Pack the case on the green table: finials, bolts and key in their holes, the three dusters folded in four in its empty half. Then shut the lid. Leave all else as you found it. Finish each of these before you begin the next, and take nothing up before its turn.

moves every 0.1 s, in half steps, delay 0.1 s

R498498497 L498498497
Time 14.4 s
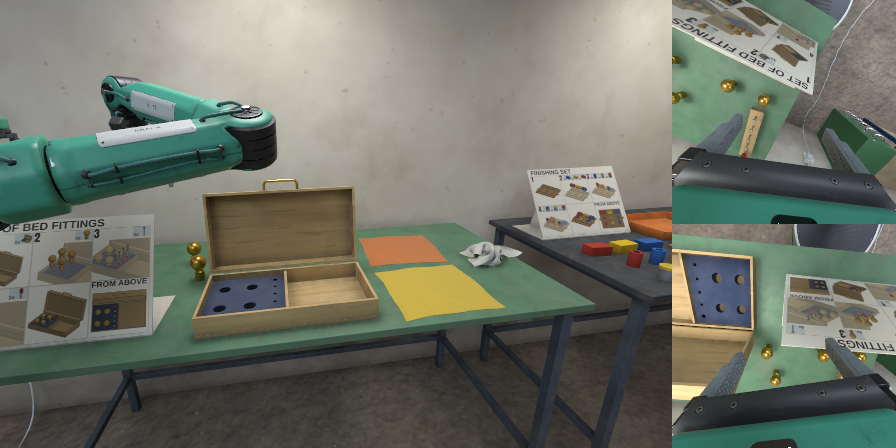C518 R380539454500600499409500459110e459507409 L287530457500600500409500459110e220487394

R498494497 L498494497
R500484496e498484501 L500484496e504488502
R501468497e498468501 L500468496e504472502
R500454496e498456501 L500454496e504460502
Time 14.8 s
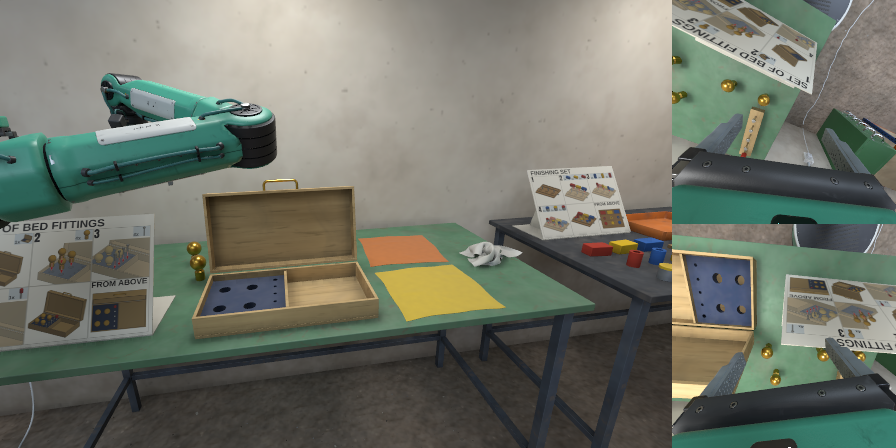C518 R380535454500600499409500459110e459504409 L287526457500600500409500459110e220484394

R498444497e498452504 L500446496e506456501
R498448497e498454504 L498448497e506458501
R499458498e498458501 L499458498e504462502
R499460498e498458501 L499462498e502464503
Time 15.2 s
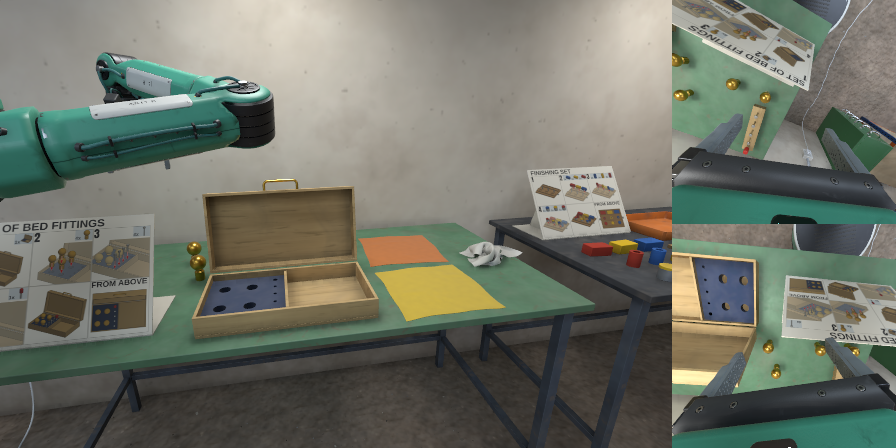C518 R380525454500600499409500459110e459495409 L287516457500600500409500460110e220474394

R498454497e498454501 L499456498e504460502
R500456496e498458501 L498456497e504460502
R500456496e498458501 L498456494e504462502
R500458496e498458501 L500458496e502464503
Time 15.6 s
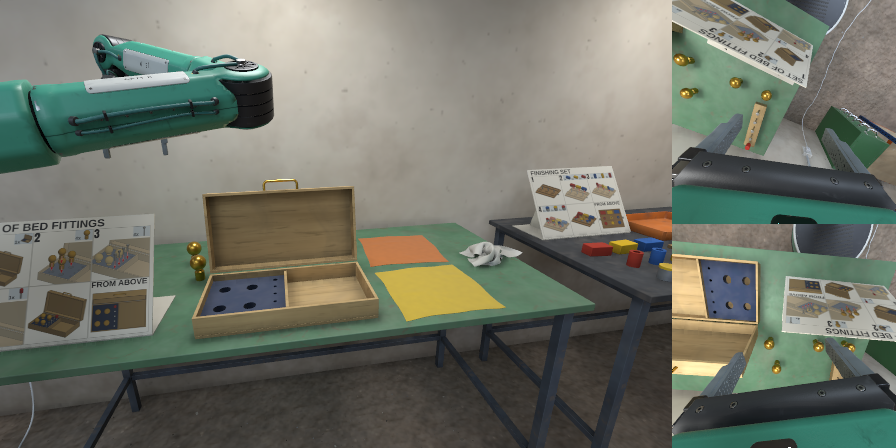C518 R381517454500600499409500459110e459487409 L287508457500600500409500460110e220466394

R498456497e499454503 L498456497e504460502
R498458497e498456501 L498458497e504460502
R498458497e498458501 L498458497e504462502
R500466496e500462500 L500466496e502466503
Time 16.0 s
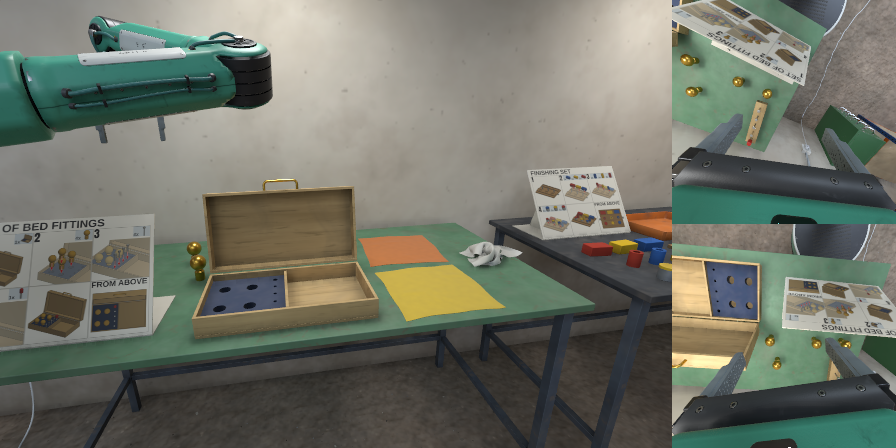C518 R380508454500600499409500459110e459478409 L287499457500600500409500459110e220457394

R500480496e500472500 L500480496e500476504
hold
R499498498
hold
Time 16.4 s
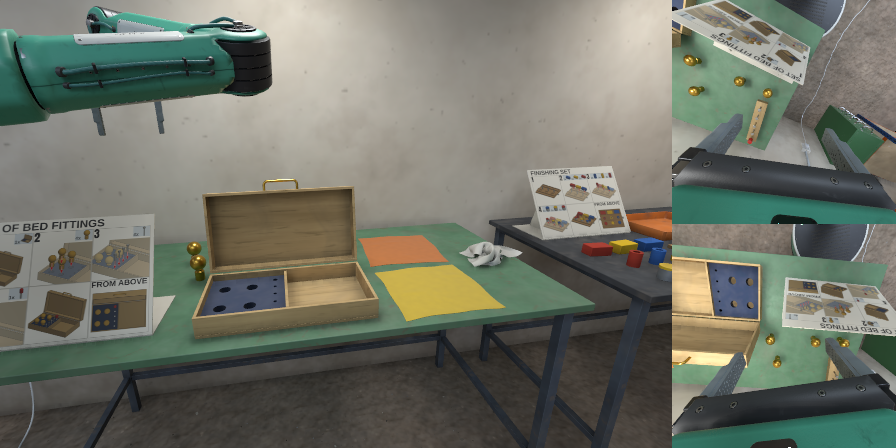C518 R380506454500600499409500459110e459475409 L287497457500600500409500459110e220454394

hold
hold
B500498496
B500492484
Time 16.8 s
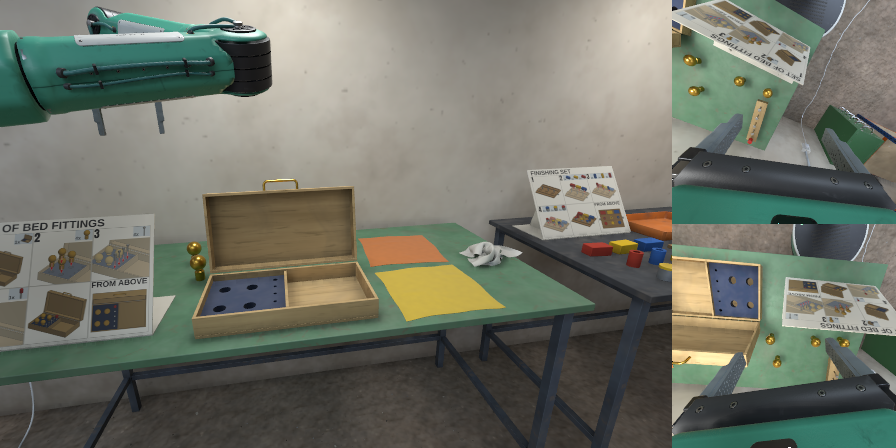C518 R381506454500600499409500459110e459475409 L288497457500600500408500460110e220454395

B499483469
B499475454
B498468442
B498464432
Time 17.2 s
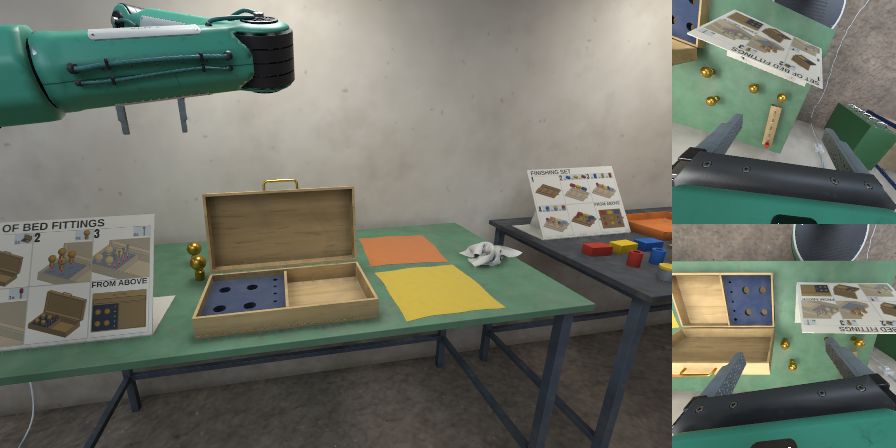C518 R406506449500600499404500470110e478475394 L314497464500600500404500471110e239454410

B497461427
B497461425
B497462428
B497465433
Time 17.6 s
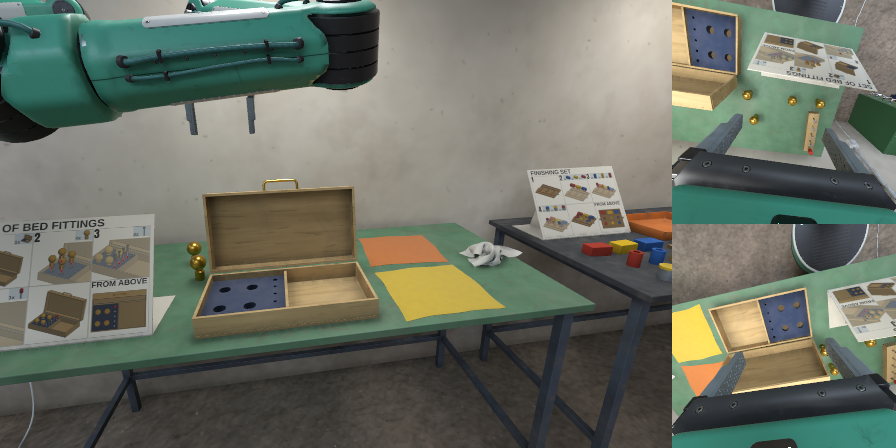C518 R448506434499600499400499491110e506475365 L361497467500600500400499492110e276454430

B498469443
B498476456
B499485472
B500493486
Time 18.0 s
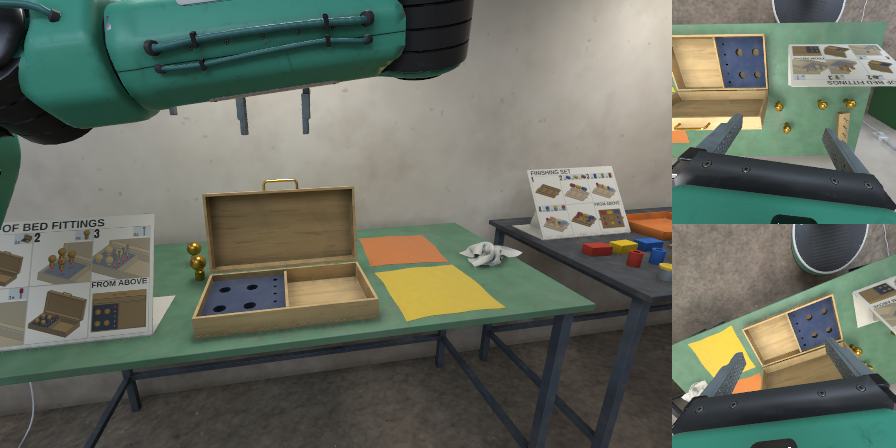C518 R472506419499600500400499504110e521474344 L391497464499600500400499505110e300454439

B504496489
B510494479
B518489463
B525484449
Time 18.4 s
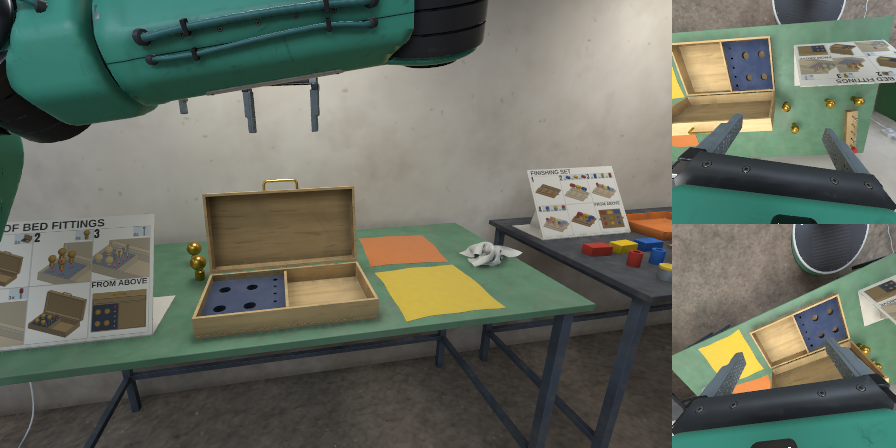C518 R478505415500600500401500510110e525474337 L399497466501600500401501511110e311454446

B529479437
B532477430
B534476426
B534476426
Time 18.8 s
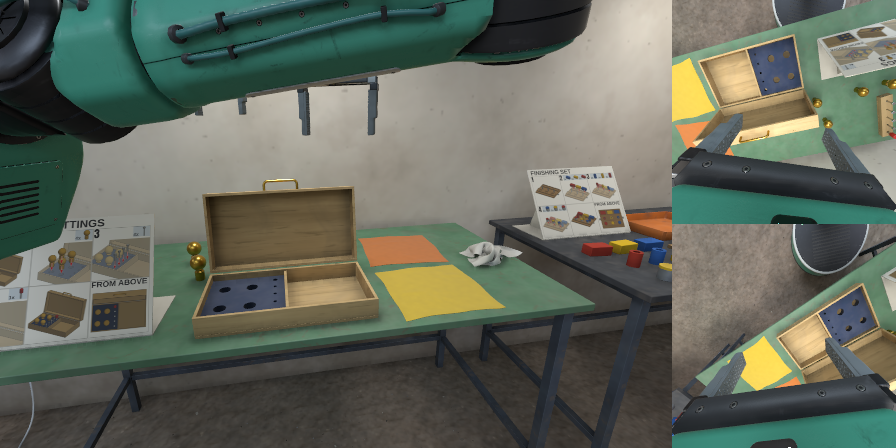C518 R507506403499600499405499530110e534475316 L439497467499600500405499531110e347454465

B532477430
B528480438
B523483448
B517488462
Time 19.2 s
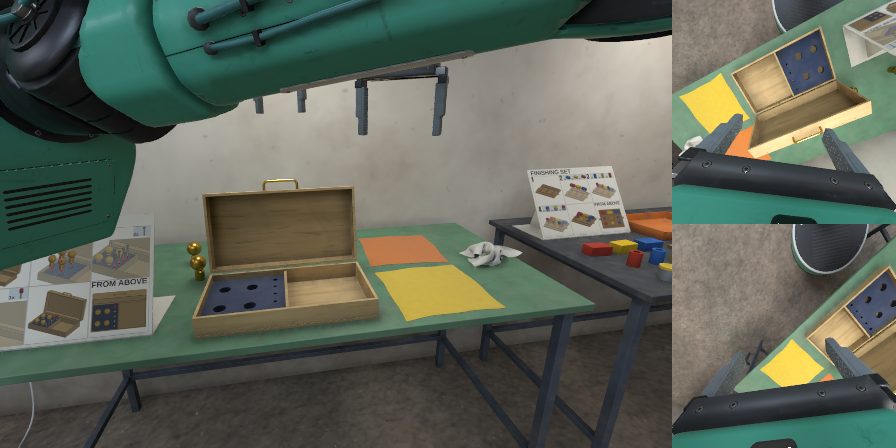C518 R528506386499600500412499547110e540475296 L473497461499600500412499547110e381454476

B510493478
hold
hold
hold
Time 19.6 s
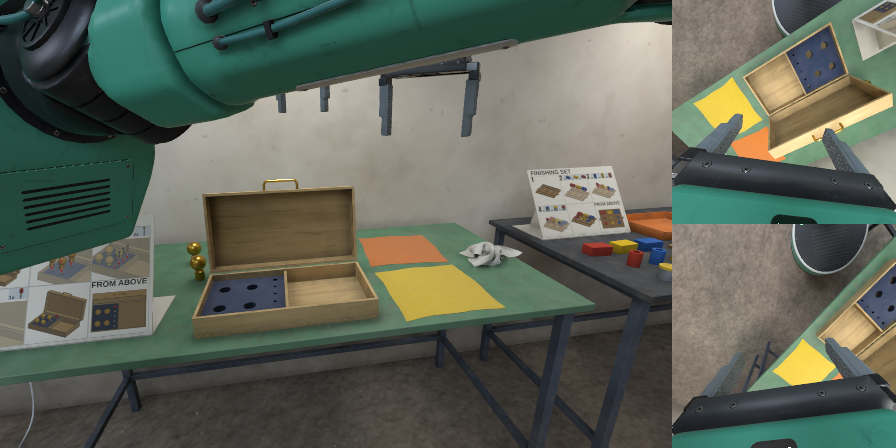C518 R531506381499600500413500550110e540475291 L479497459500600500414500551110e389454477

hold
hold
hold
hold
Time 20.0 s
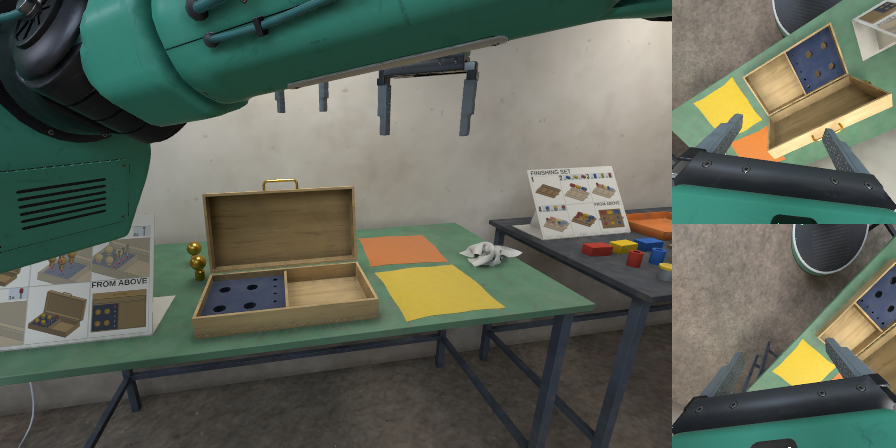C518 R532506381499600500413499550110e540475291 L480497459499600500414500551110e389454477

hold
L477502505502504499463
R497498499 L461508510502508499500
L442514517502512496500
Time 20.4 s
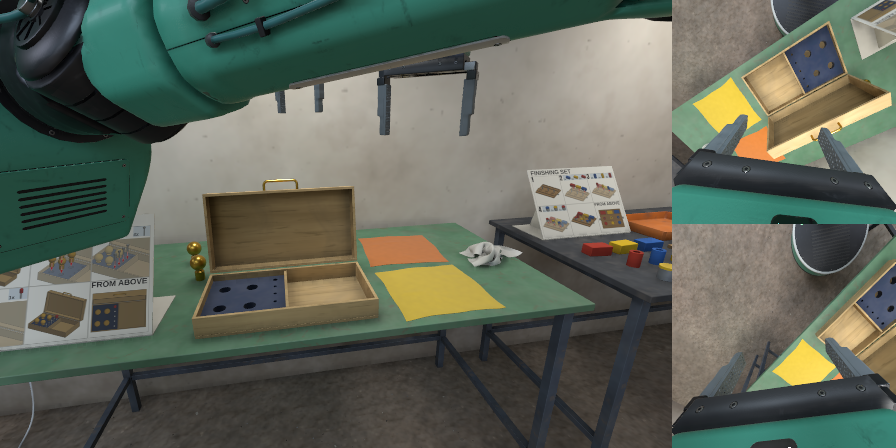C518 R531506381499600500413500550110e540475291 L476498460500600501415500553076e386455479

L428516524502516496500
L411520528504518495500e414516540
L401522530504520495500e403516538
L399524531504522495500e398520534
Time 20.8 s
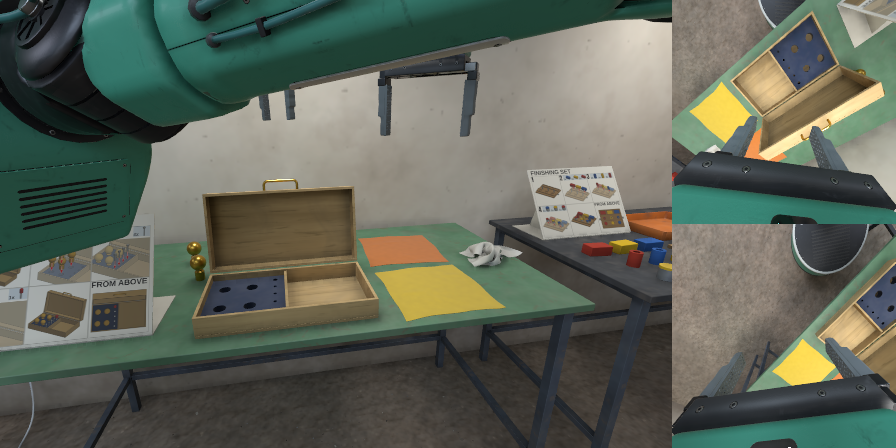C518 R531506381499600500413500550110e540475291 L460502465504600503423501563073e368458487

L399524531504522495500e398526529
L402524531504522495500e396528523
L400524533504522495500e392528516
L399524531504522495500
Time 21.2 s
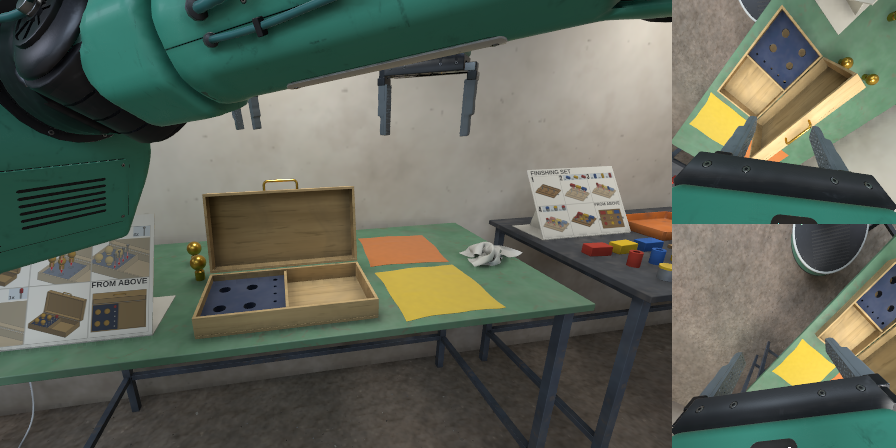C518 R531506381499600500413499550110e540475291 L439508472509599505434502575073e345463492

L399522531504522495500
L399524531505522497500
L397526532505520497500
L399526531504520495500e385530478
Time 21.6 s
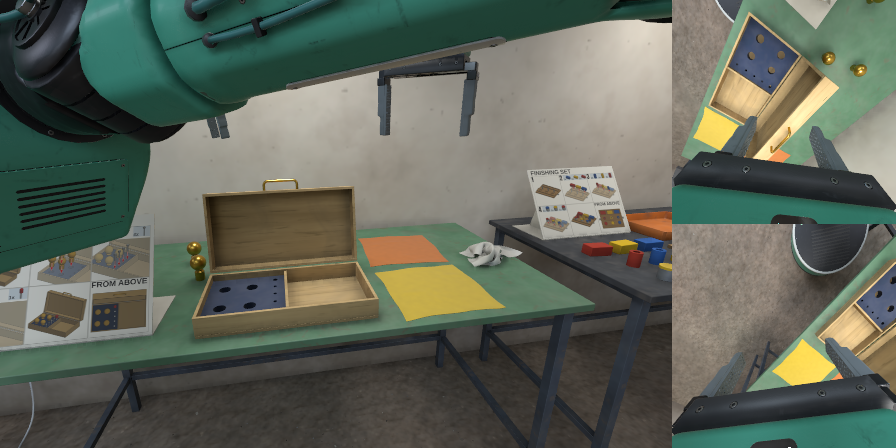C518 R531506381499600500413499550110e540475291 L419513478513599507447501585073e321470492

L399526531504522495500
L399526531504522495500
L401530530504522495500
L412546529504520495500
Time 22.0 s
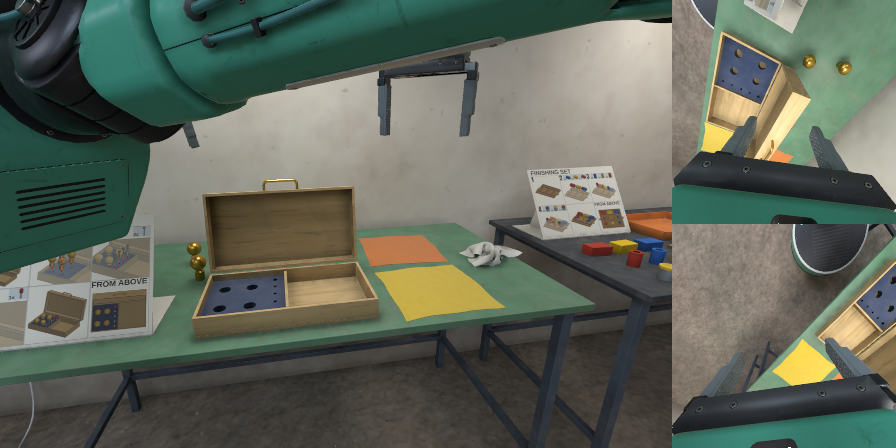C518 R531506381499600500413499550110e540475291 L399519485519598507461501592073e296477484

L424564526502518496500
L443584522502516496500
L456594521502514499500e452526469
L462598519502512499500
